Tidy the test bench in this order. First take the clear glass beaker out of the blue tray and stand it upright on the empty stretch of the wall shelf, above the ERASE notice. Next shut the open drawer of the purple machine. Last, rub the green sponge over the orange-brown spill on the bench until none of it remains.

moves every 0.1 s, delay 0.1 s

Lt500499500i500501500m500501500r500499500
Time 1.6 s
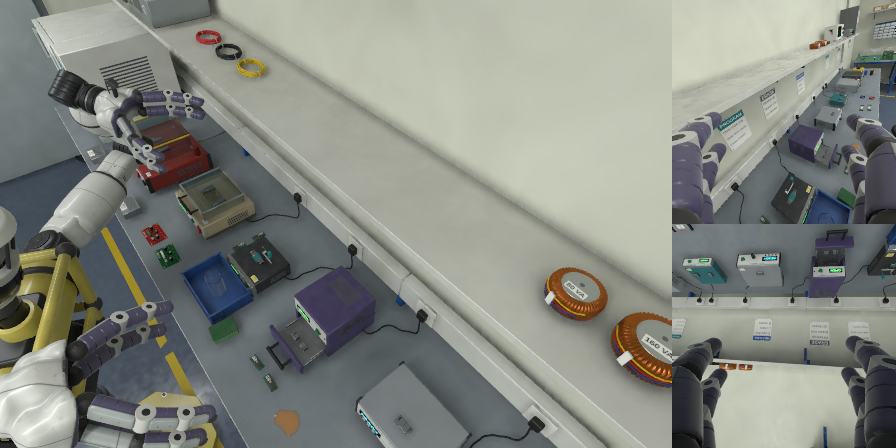C547 R437667318575550544446508584202t529383735i529616735m471616735r471384735e388709199 L390667495593529477471517406201t529617735i529383734m471383734r471617734e299741579

L499507499500501500500t500488500i500512500m500512500r500488500
L499517497499502501500i500512500m500512500r500488500
L498532496499504501500t500490500i500511500m500511500r500489500
L498543495499506502500t500494500i500511500m500511500r500489500
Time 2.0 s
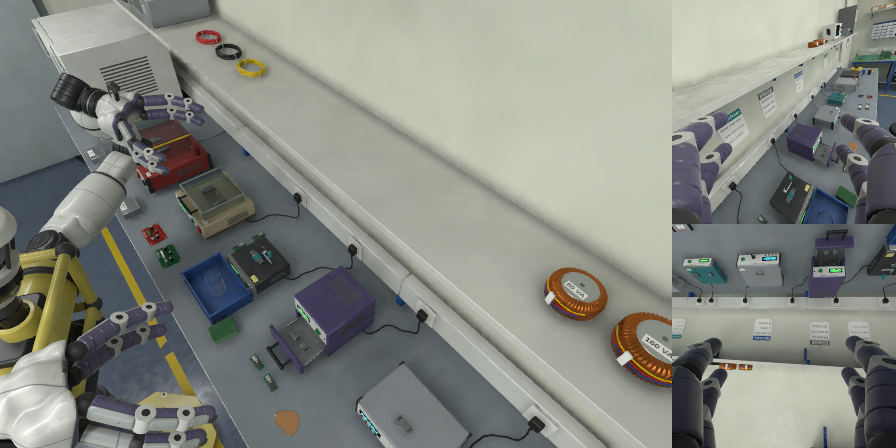C547 R437667318575550544446508584202t529383735i529616735m471616735r471384735e388709199 L389672494592530475469516406185t529605735i529395735m471395735r471605735e297743580

L497547495499507502500t500495500i500511500m500511500r500489500
L497547494498508502500t500494500i500511500m500511500r500489500
L497543494498507503500t500493500i500511500m500511500r500489500
L498541494499507503500t500492500i500511500m500511500r500489500e449516506
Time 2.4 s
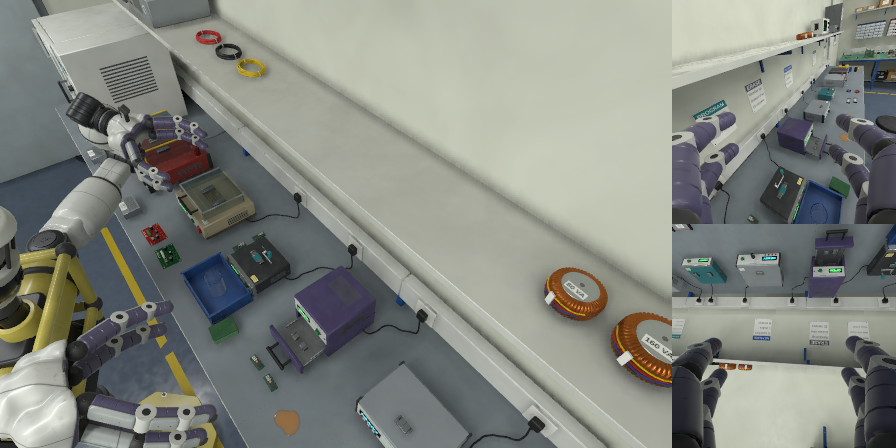C547 R437667318575550544446508584202t529383735i529616735m471616735r471384735e388709199 L388688491590530468462514409167t529599735i529406735m471406735r471594735e284757584

L498538494500506503500t500492500i500511500m500511500r500489500e440504504
L497536495499506502500t500492500i500511500m500511500r500489500
L497535496499506502500t500491500i500512500m500512500r500489500
L498535496499506502500t500491500i500512500m500512500r500488500e437488494
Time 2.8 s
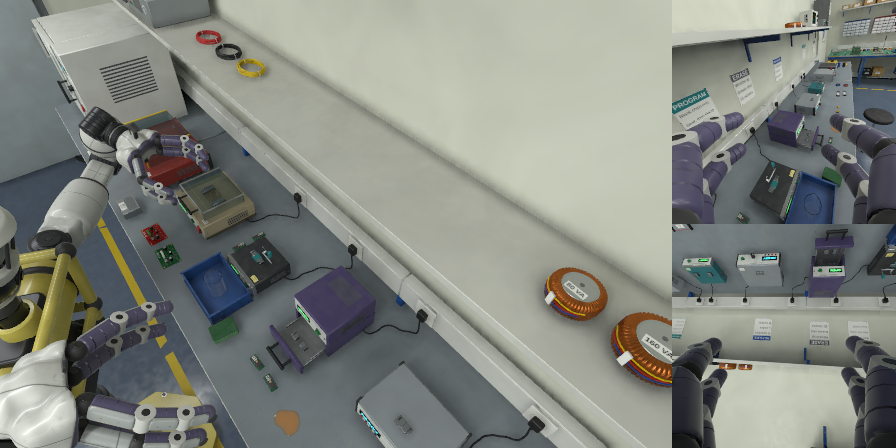C547 R437667318575550544446508584202t529383735i529616735m471616735r471384735e388709199 L387704488586532460455512412143t529589735i529420735m471420735r471580735e261761585

L498533496499505502500t500491500i500512500m500512500r500488500e435477490
L497536495499506502500t500491500i500510500m500510500r500490500e435472487
L497545494499507503500t500490500i500505500m500505500r500495500
L497553495498508503500t500490500i500503500m500503500r500497500
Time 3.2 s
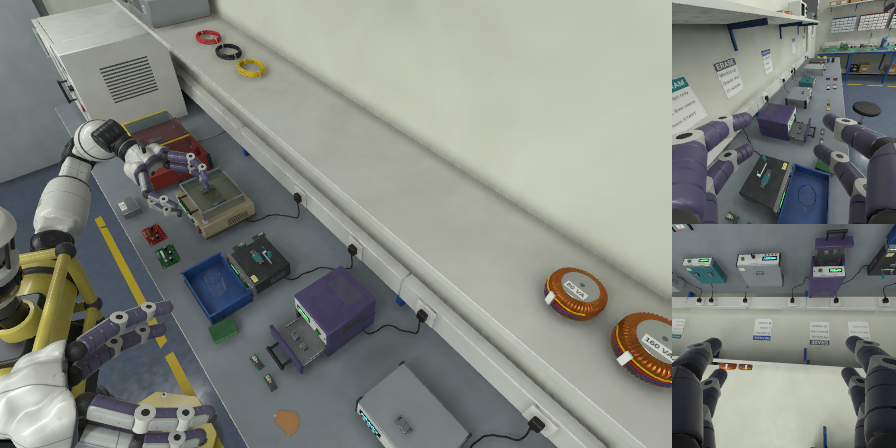C547 R437667318575550544446508584202t529383735i529616735m471616735r471384735e388709199 L386721485581535453447510416114t529575735i529435735m471435735r471565735e237754582

L496557494498508503500t500490500r500498500
L496557494499508502500t500498499i500508499m500508499r500492499
L498557495499508503500t500498500i500501500m500501500r500499500
L499558496500508504500t500495499i500506499m500506499r500494499
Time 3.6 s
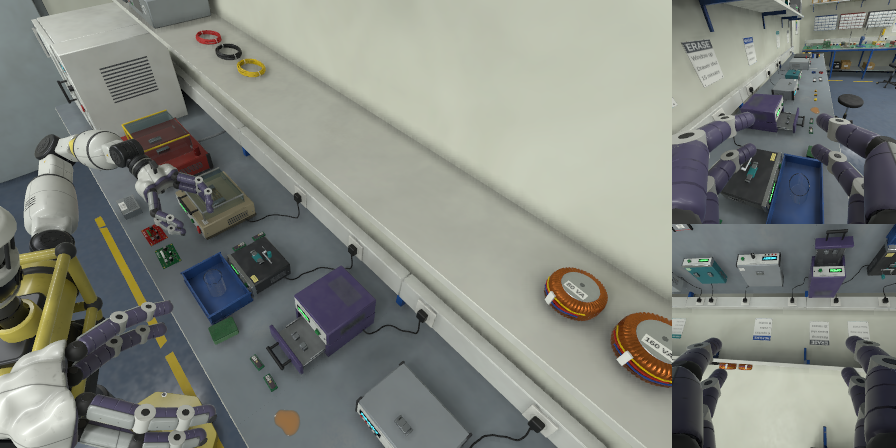C547 R437667318575550544446508584202t529383735i529616735m471616735r471384735e388709199 L385744482574536443437507423101t529566734i529440734m471440734r471560734e220746576

L499558495500507504500t500496500i500497500m500497500r500503500
L498558494500507504500i500497500m500497500
L497557493500507504500
L496554492501507504500
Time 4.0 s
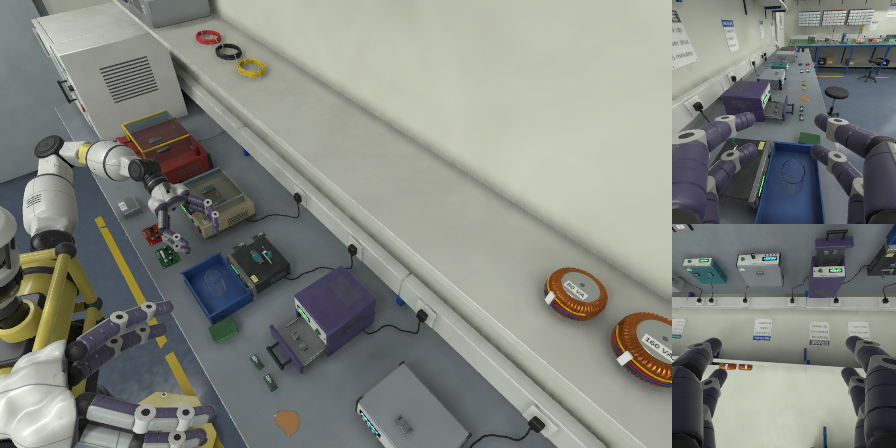C547 R437667318575550544446508584202t529383735i529616735m471616735r471384735e388709199 L384768479566537435429503430098t529563734i529438734m471438734r471562734e219748576

L495548491501506504500
L495537492501505504500
L496525495
L497516497502502502500
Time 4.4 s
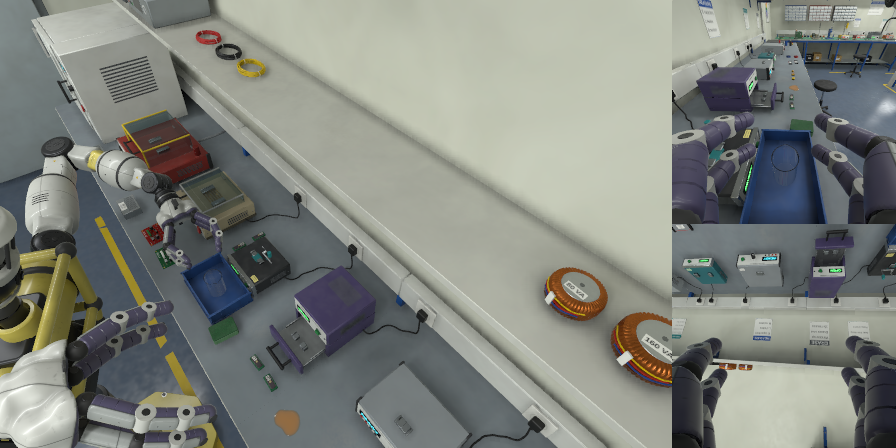C547 R437667318575550544446508584202t529383735i529616735m471616735r471384735e388709199 L383786475559539429423500436099t529563734i529438734m471438734r471562734e223750578

hold
L499502499
hold
hold
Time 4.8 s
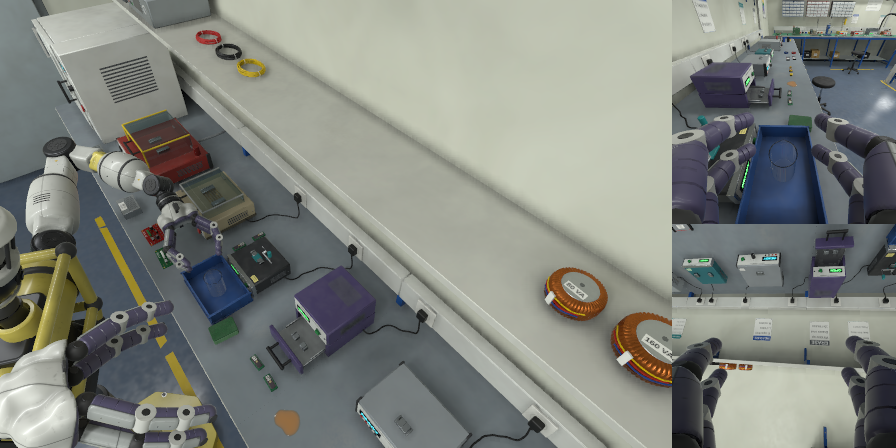C547 R437667318575550544446508584202t529383735i529616735m471616735r471384735e388709199 L382789475558540429422501437099t529563734i529438734m471438734r471562734e224751578

L503508497t500499500i500502500m500502500r500498500
L506518494t500494499i500509499m500509499r500491499
L509528490t500497500i500504500m500504500r500496500
L510533489t500491499i500512499m500512499r500488499
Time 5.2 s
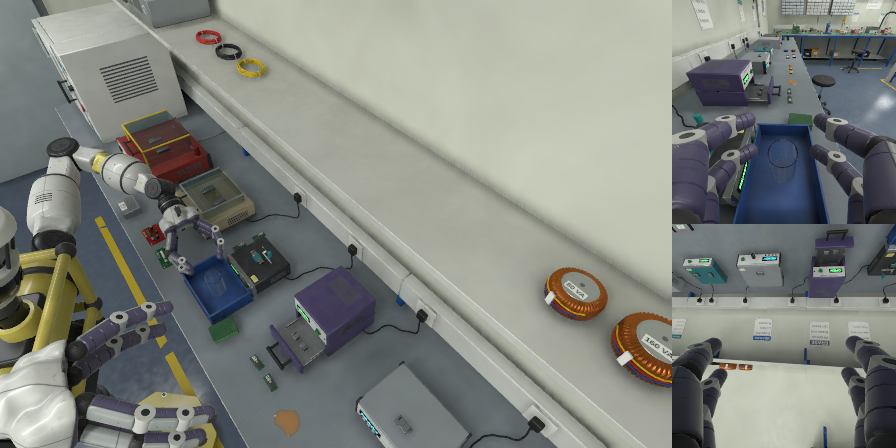C547 R437667318575550544446508584202t529383735i529616735m471616735r471384735e388709199 L383792473557541429422500438095t529561734i529440734m471440734r471560734e226752579

L509532490t500498500i500503500m500503500r500498500
L507529492t500493499i500510499m500510499r500490499
L505524494t500502501i500495501m500495501r500505501
L504519495t500496501i500504501m500504501r500496501
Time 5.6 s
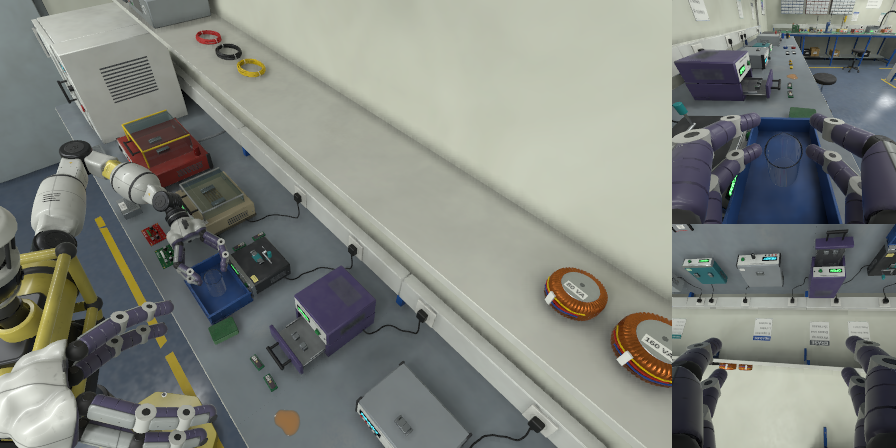C547 R437667318575550544446508584202t529383735i529616735m471616735r471384735e388709199 L387806469557540428422500438078t529553733i529450733m471450733r471550733e234757582

L502513498t500490501i500503501m500503501r500497501
L500507500i500505500m500505500r500491500
Lt500495500i500505500m500505500r500495500
Lt500498500i500505500m500505500r500496500
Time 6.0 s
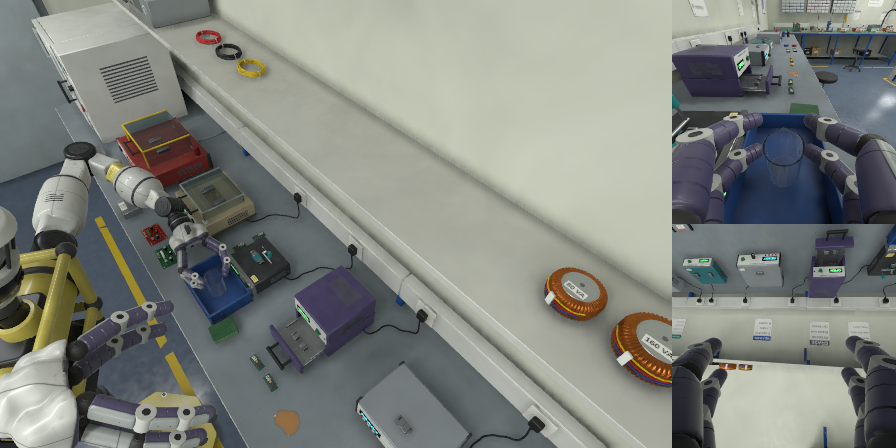C547 R437667318575550544446508584202t529383735i529616735m471616735r471384735e388709199 L388811468557540429422500437066t529544734i529452734m471452734r471547734e237760582

Lt500497499i500505499m500506499r500496499
Lt500492498i500510497m500512497r500489497
Lt500489497i500514496m500517496r500483496
Lt500493499i500510498m500515497r500486497
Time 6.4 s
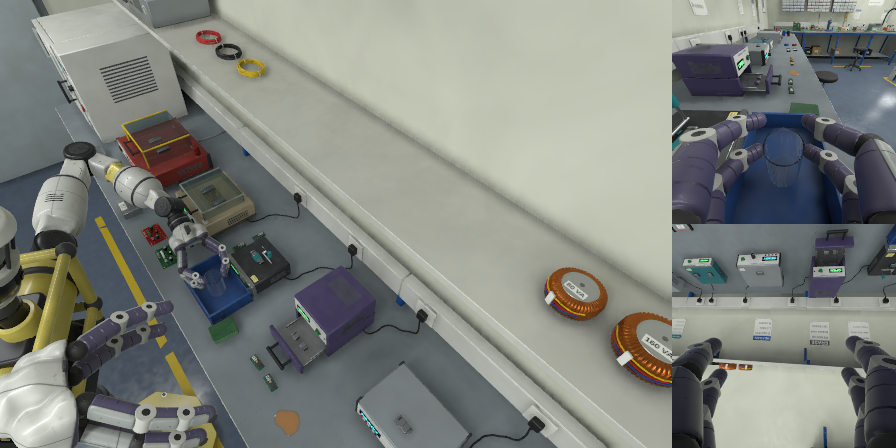C547 R437667318575550544446508584202t529383735i529616735m471616735r471384735e388709199 L388811468557541429422500437052t529539733i529461733m471454734r471545734e236759582

Lt500507502i500493503m500503501r500498501
L500498500
L501489501r500497501
L502476502m500505500r500495500
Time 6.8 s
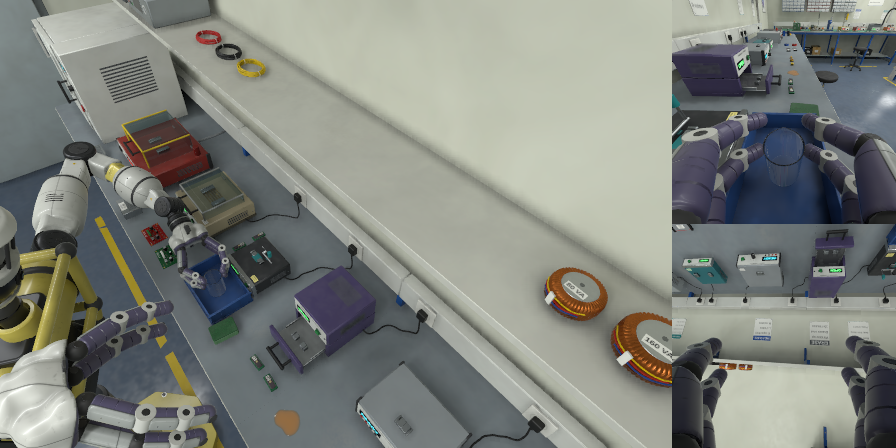C547 R437667318575550544446508584202t529383735i529616735m471616735r471384735e388709199 L388810468557541429422500437059t529543734i529458734m471454735r471547735e236759582

L503461502i500499500m500505499
L502452501m500506499r500494499
L501446499500500500500m500506498
L500441498m500507498r500493498
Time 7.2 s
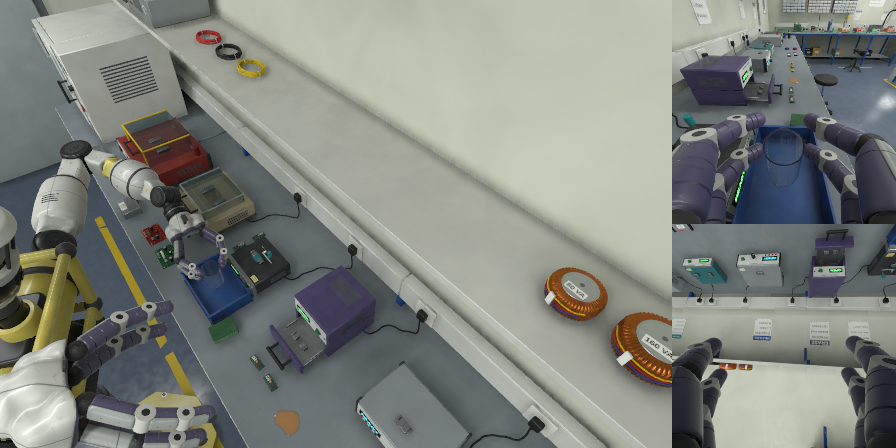C547 R437667318575550544446508584202t529383735i529616735m471616735r471384735e388709199 L389794469558541429422500437061t529543734i529457735m471454736r471546736e235758582

L502440496499499500500
L505442496499498499500m500507498r500492498
L509441495499498499500m500508498r500492498
L510442495498497499500r500491498
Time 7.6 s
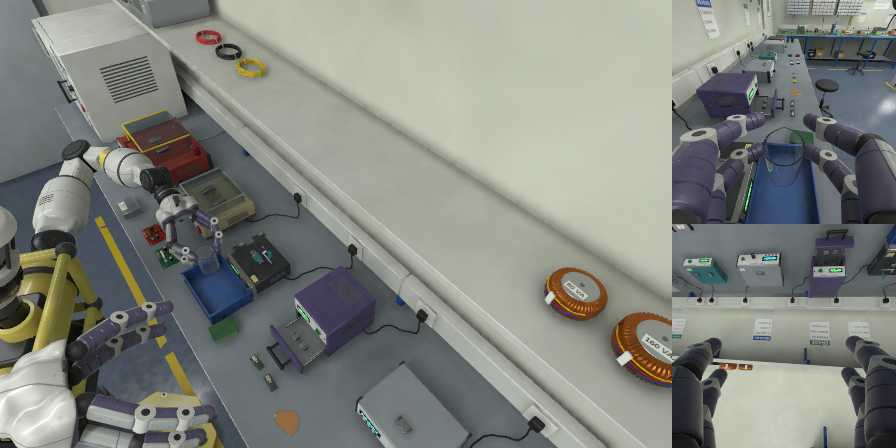C547 R437667318575550544446508584202t529383735i529616735m471616735r471384735e388709199 L390770468559542432424500435061t529543734i529457735m471454735r471546735e238757583

L514443494498496499500m500509498e535508506
Re499499498 L516443494499495498500r500491498e543505505
L519444493499494498500m500510498r500490498e551503505
Re499501500 L521446493499493499500e555499502
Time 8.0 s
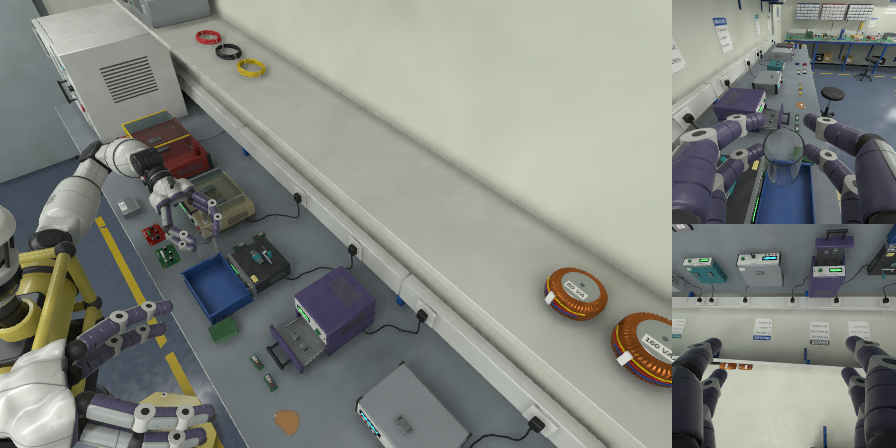C547 R437667318575550544446508584202t529383735i529616735m471616735r471384735e388708198 L395747466564542436429500430061t529543734i529457735m471454735r471546735e253760585

L523445492499492499500
L525445492499491498500m500511498r500489498
L525447492499490498500r500489497
L525446492500490498500m500512497r500488497e556474490
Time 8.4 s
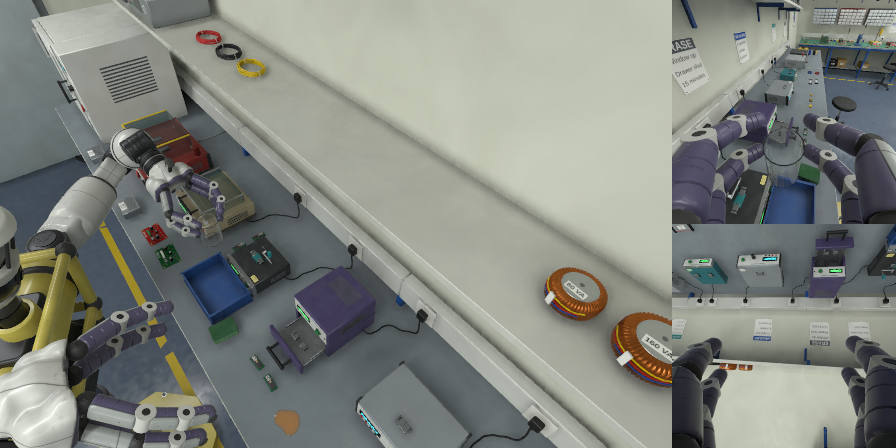C547 R437667318575550544446508584202t529383735i529616735m471616735r471384735e388708199 L405725464571542443438499422061t529544734i529457735m471455735r471545735e278758585

L524447492500490499500
L524446492500490498500m500513497r500488497
L524446492500490498500r500487497
L525447492500490498500
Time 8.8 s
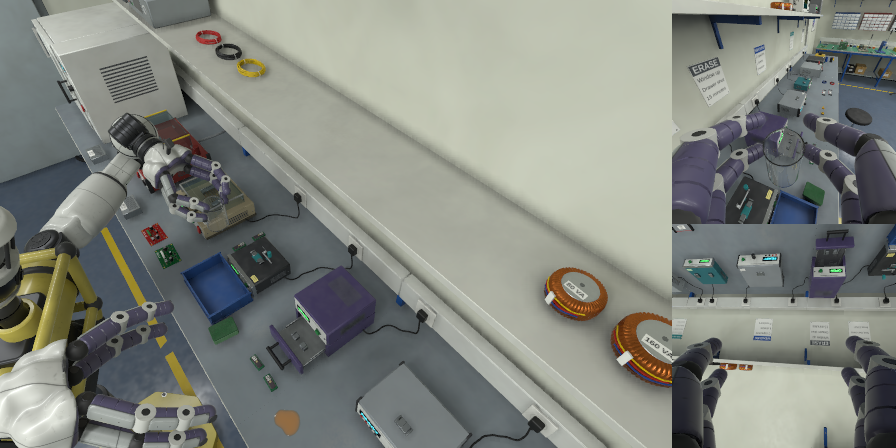C547 R437667318575550543446508584202t529383735i529616735m471616735r471384735e388708199 L415703462578542453449500414061t529544734i529456735m471455735r471545735e301746580

L524447492500490498500m500514497e538458476
L525446492500490498500r500486497e533455474
L525446492500489498500
L525447492500489498500m500515497
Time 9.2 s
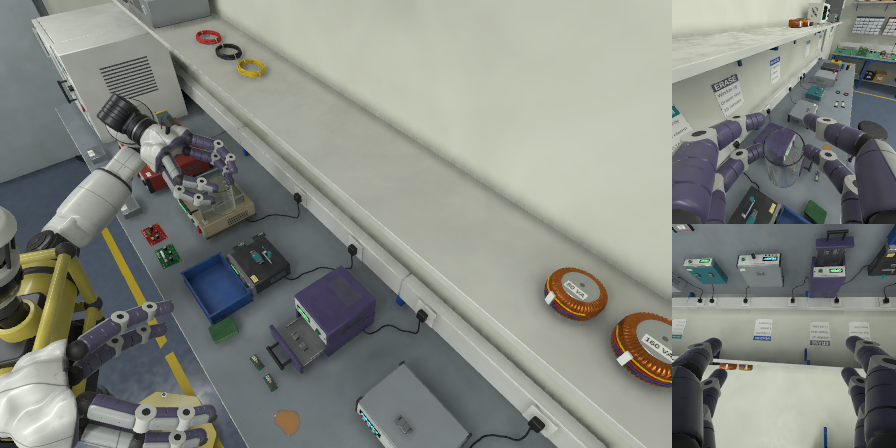C547 R437667318575550544446508584202t529383735i529616735m471616735r471384735e388708199 L425682459583542463460500408061t529544734i529457735m471455735r471545735e318729570

L524447492500489498500r500485497
L524446492500489498500
L525448492500490498500m500516497
L527448492500490497500
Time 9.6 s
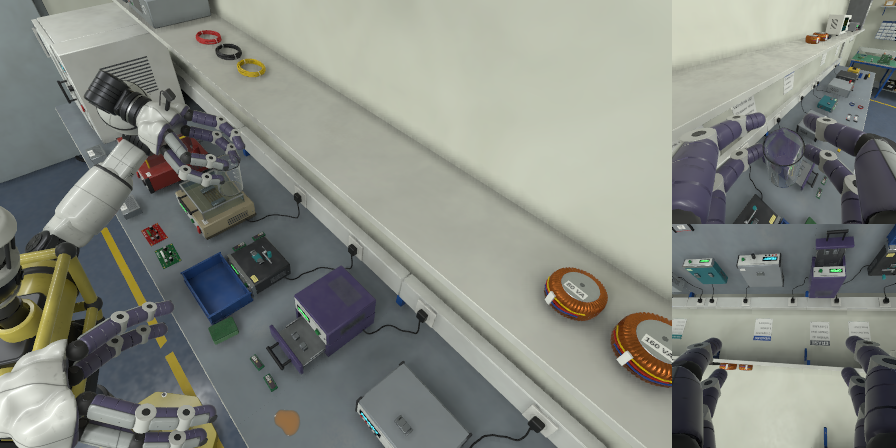C547 R437667318575550544446508584202t529383735i529616735m471616735r471384735e388708199 L435660457587543475473499404061t529544734i529456735m471455735r471545735e329710556

L530451493500490497500r500484497
L533453493501490497500m500517497
L539457493501490497500r500483497
L545462492501491497500m500517496
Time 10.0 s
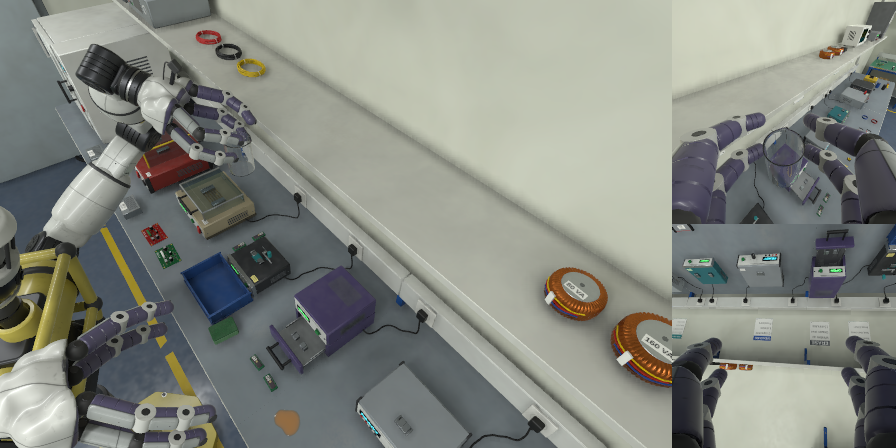C547 R437667318575550544446508584202t529383735i529616735m471616735r471384735e388708199 L447640454589543486484500401061t529544734i529457735m471455735r471545735e337693539

L552471493500492496500m500518496
L555478495500493496500r500482496
L558487497500494496500
L559493497501495496500m500518495
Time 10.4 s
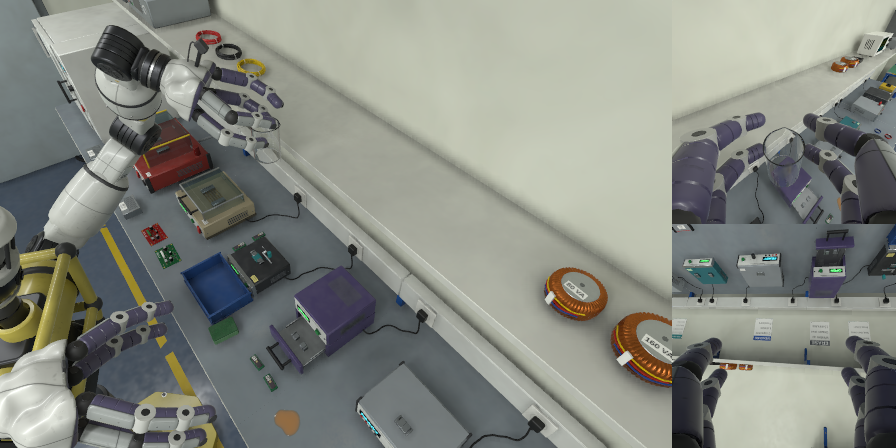C547 R437667318575550544446508584202t529383735i529616735m471616735r471384735e388708199 L465629452590544493493499400061t529544734i529457735m471455735r471545735e344682520

L560502497m500519495r500481496
L561506498
L560510499r500481495
L558511499m500519495r500480495
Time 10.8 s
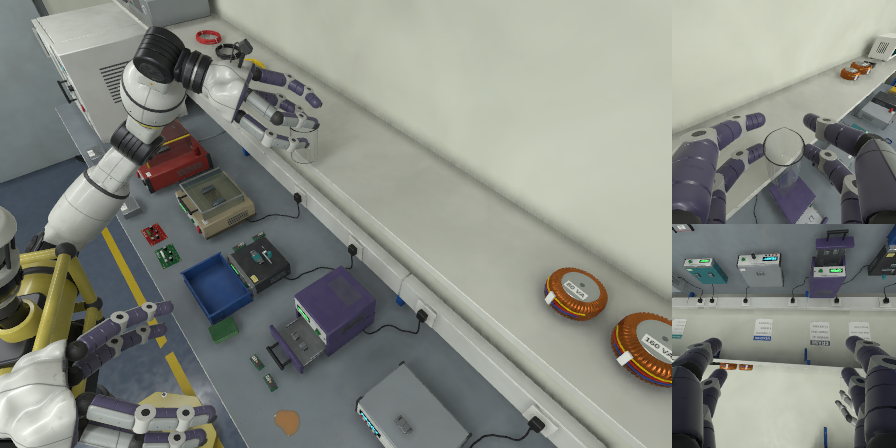C547 R437667318575550544446508584202t529383735i529616735m471616735r471384735e388708199 L492629451590544496496500400061t529544734i529457735m471455735r471545735e352680503

L556512499
L550511499m500520495
L540508500r500479495
L528505500
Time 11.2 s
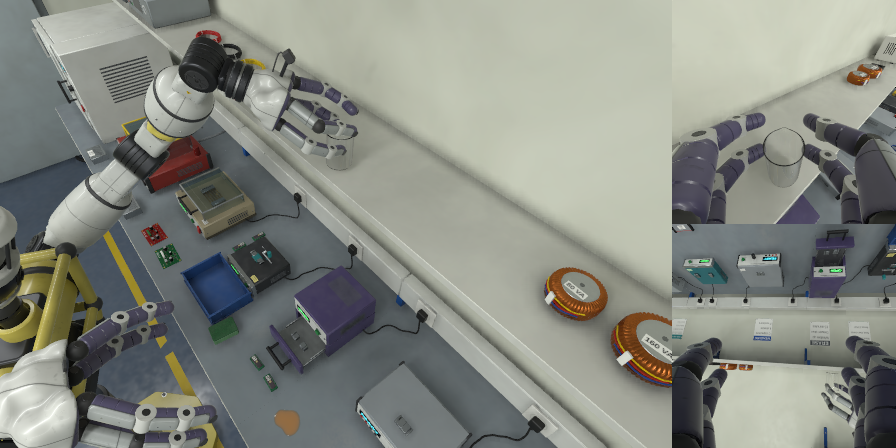C547 R437667318575550544446508584202t529383735i529616735m471616735r471384735e388708199 L513633450590544496496500400061t529544734i529457735m471455735r471545735e360681487

L515502501
L506500501m500521494
Lr500478494
hold
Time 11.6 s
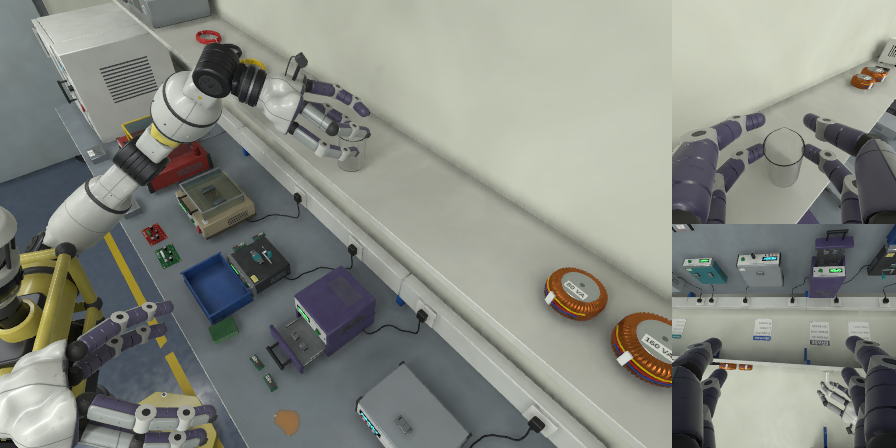C547 R437667318575550544446508584202t529383735i529616735m471616735r471384735e388708199 L518634450591542497497500400061t529544734i529457735m471456735r471545735e362681481

L501501500
Lr500477494
Lm500522494
L501500500
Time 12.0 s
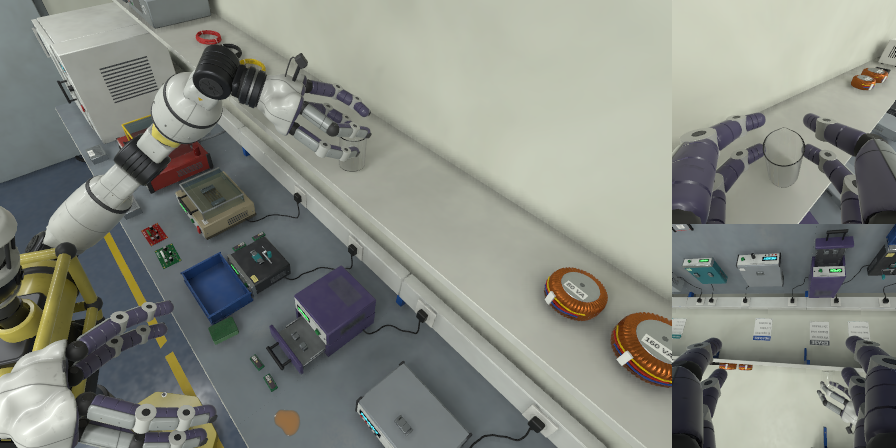C547 R437667318575550544446508584202t529383735i529616735m471616735r471384735e388708199 L518634450591541497497500400061t529544734i529457735m471455735r471545735e362682482

hold
Lm500523494r500477494
hold
Lr500476494
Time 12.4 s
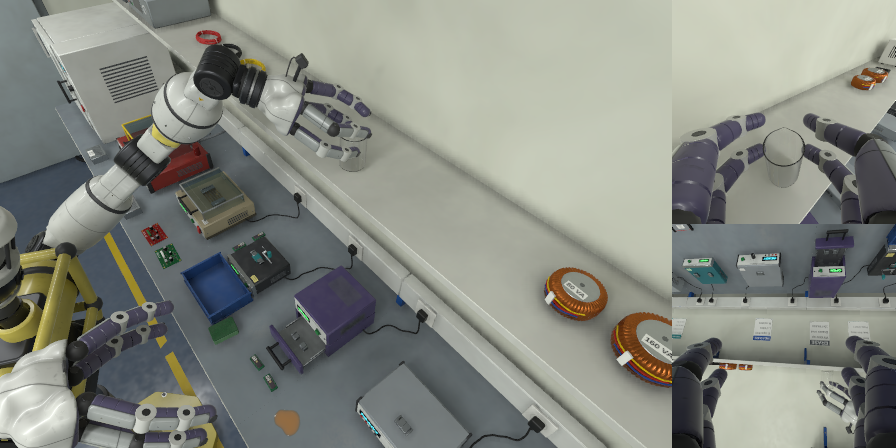C547 R437667318575550544446508584202t529383735i529616735m471616735r471384735e388708199 L519634450591541497497500400061t529544734i529457735m471455735r471545735e362682482

L500501500
L500504500m500524494
L500506500r500476493
L500506501r500475493
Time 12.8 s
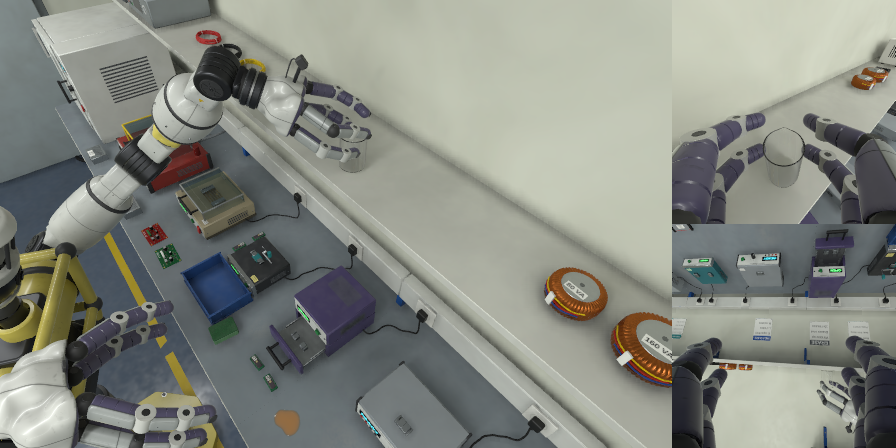C547 R437667318575550544446508584202t529383735i529616735m471616735r471384735e388708199 L519635450591541497497500400061t529544734i529457735m471455735r471545735e362682483

L500506500m500524493
L500506500m500525493
L500500500500500500500
Lr500475493
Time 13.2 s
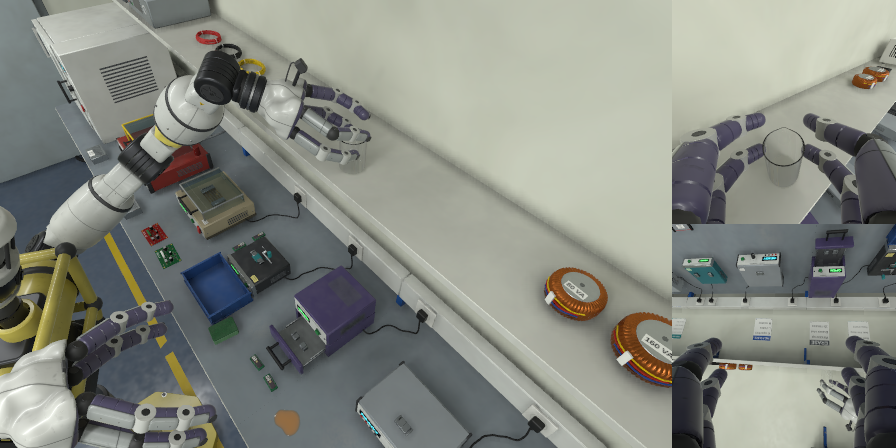C547 R437667318575550544446508584202t529383735i529616735m471616735r471384735e388708199 L518637450592540498497501400061t529544734i529457735m471455735r471544734e363684486

hold
L500500500m500526493
Lr500474493
hold
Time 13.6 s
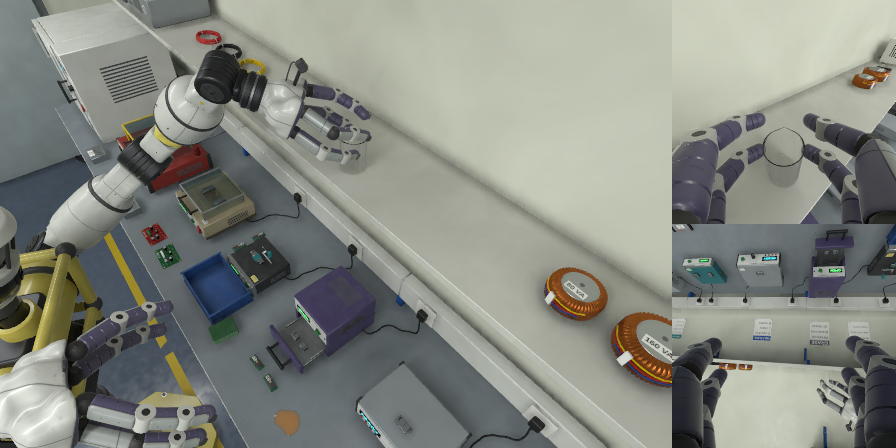C547 R437667318575550544446508584202t529383735i529616735m471616735r471384735e388708199 L519637450591541498497500400061t529544734i529457735m471455735r471544734e363684485

Lt500501500i500498500m500525493r500476494
Lt500513500i500487500m500512495r500489496
L500501500t500517500i500483500m500505496r500495497
Lm500502497r500498497
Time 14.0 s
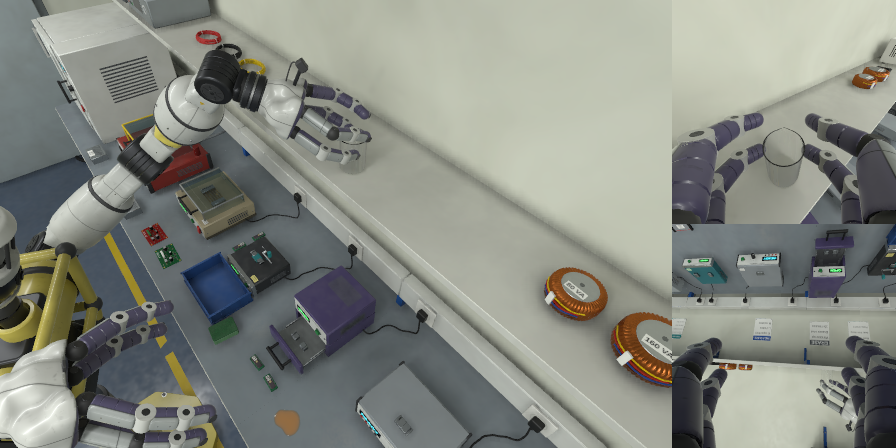C547 R437667318575550544446508584202t529383735i529616735m471616735r471384735e388708199 L519637450591541498497500400075t529551735i529450735m471455734r471545734e363684485

Lm500500498r500501498
Lm500497500r500504499
Lm500495501r500506500
Lm500493501r500508501
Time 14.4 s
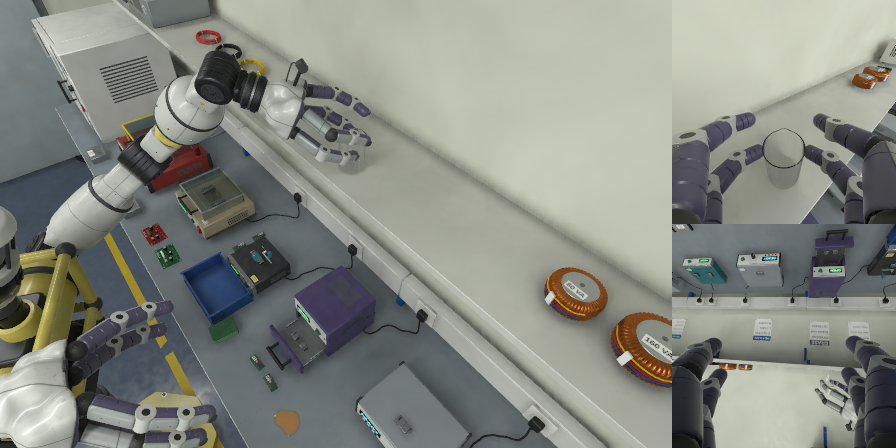C547 R437667318575550544446508584202t529383735i529616735m471616735r471384735e388708199 L519637450591541498497500400095t529560734i529440735m471452732r471548732e363684486

Lm500490502r500510502
Lm500490502r500509502
L499500500
hold
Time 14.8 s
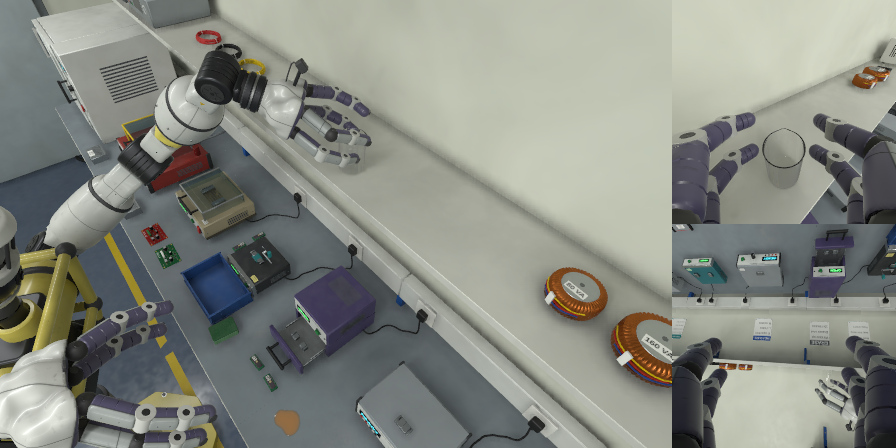C547 R437667318575550544446508584202t529383735i529616735m471616735r471384735e388708199 L519637450591541498497500400095t529560734i529440735m471441734r471559734e363684486

hold
hold
L489498501t500502500i500497500m500497500r500503500
L476497501
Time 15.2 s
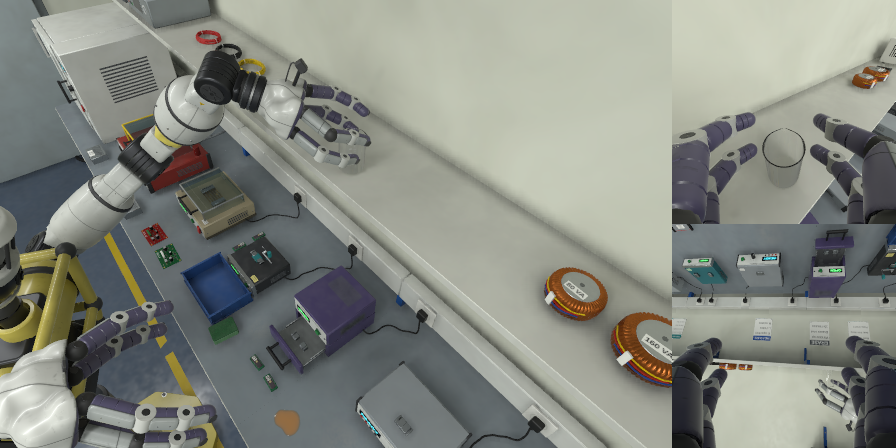C547 R437667318575550544446508584202t529383735i529616735m471616735r471384735e388708199 L518637450591541498497500400095t529560734i529440735m471440735r471560734e363684486

L460495502t500502500i500498500m500498500
L451496502t500494500i500506500m500506500r500494500
L445497502t500488500i500512500m500512500r500488500
L444498502t500488500i500512500m500512500r500488500
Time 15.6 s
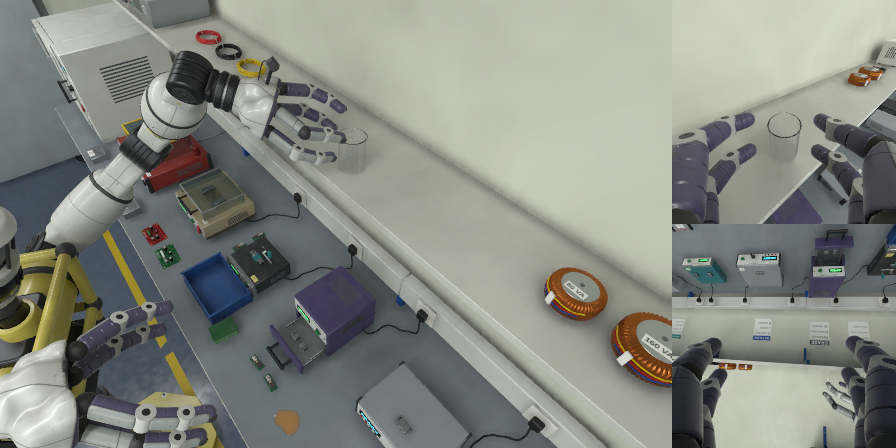C547 R437667318575550544446508584202t529383735i529616735m471616735r471384735e388709198 L502635451592538499499501400093t529559735i529440735m471440735r471560734e358685501

L443499502t500488500i500512500m500512500r500488500
L442500501t500488500i500512500m500512500r500488500
L443505499499501504500t500488500i500512500m500512500r500488500
L445512496499500505500t500488500i500512500m500512500r500488500
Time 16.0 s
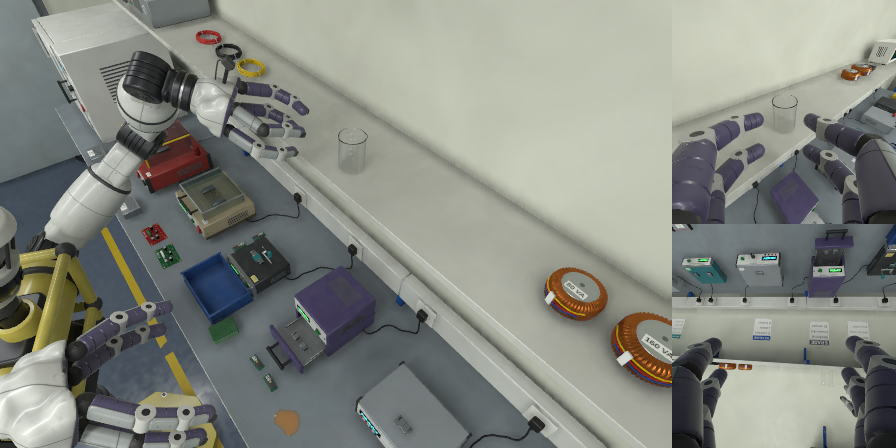C547 R437667318575550544446508584202t529383735i529616735m471616735r471384735e388709198 L478635451593538498498501400061t529542735i529456735m471456735r471544734e349685518

L451523491500499506500t500488500i500512500m500512500r500488500
L458533487500499506500t500488500i500512500m500512500r500488500
L470542482500498506500t500494500i500513500m500512500r500488500
L479549479500497507500t500495500i500506500m500506500r500495500
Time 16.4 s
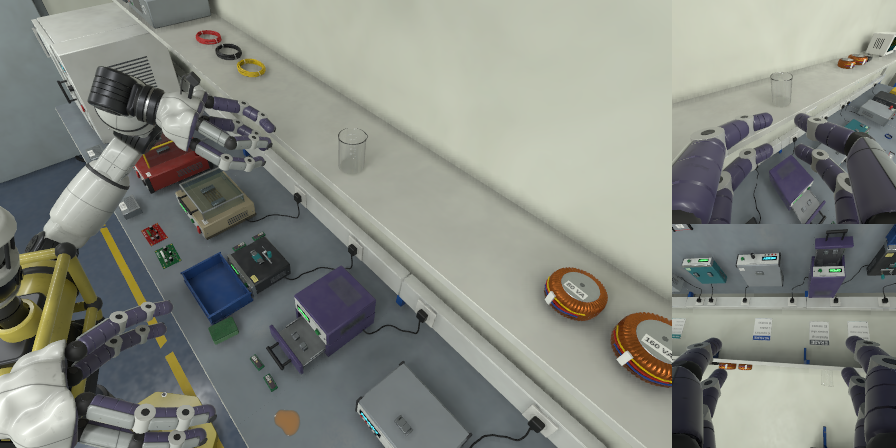C547 R437667318575550544446508584202t529383735i529616735m471616735r471384735e388709198 L458645448592540500500500400031t529527735i529470735m471470735r471530734e342687528

L488553477500497507500t500497500i500505500m500505500r500495500
L494553477500497507500t500495499i500506498m500506498r500495498
L496555477500497507500t500499500i500502500m500502500r500498500
L496555477500497507500t500496499i500506498m500506498r500495499
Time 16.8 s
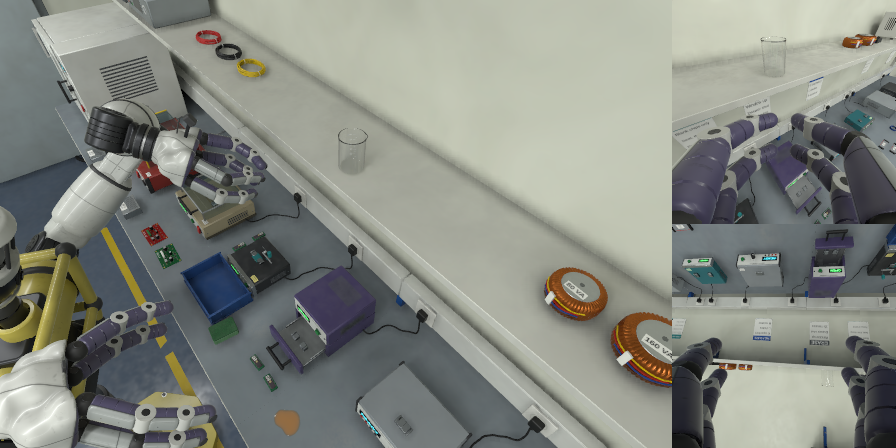C547 R437667318575550544446508584202t529383735i529616735m471616735r471384735e388708199 L453666439589545504505500400018t529522734i529478734m471478734r471522734e344691530

L496555476500497507500t500501501i500498501m500499501r500501501
L495553477500497506500
L495554476500497506500i500497501m500497501
L496553478500497505500
